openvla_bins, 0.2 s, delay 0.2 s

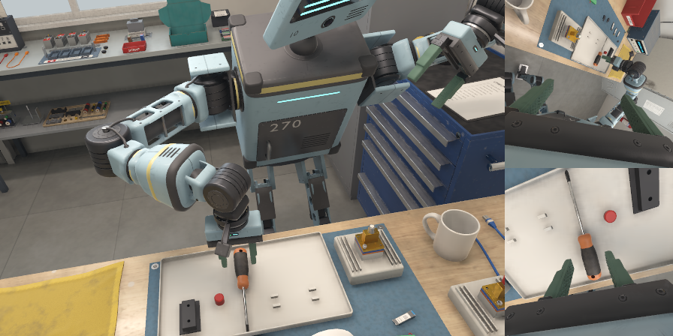R -30 199 834, 8 78 62, -99 11 -1, 52. L 359 -162 783, -59 77 23, -69 -34 -64, 110. Base. Camera 740, -7 -79 -61

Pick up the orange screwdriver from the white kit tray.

130 141 138 128 126 126 121 128 128 128 128 128 128 255 128 128 128
